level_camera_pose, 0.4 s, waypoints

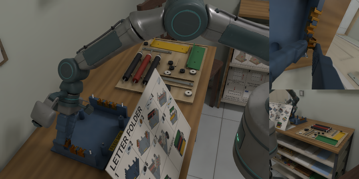R -267 717 583, -26 87 -41, -31 -48 -82, 18. Base. Camera 816, -2 65 76, 100 3 0
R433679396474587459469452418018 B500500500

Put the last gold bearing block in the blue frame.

R432682395488593464462462416008
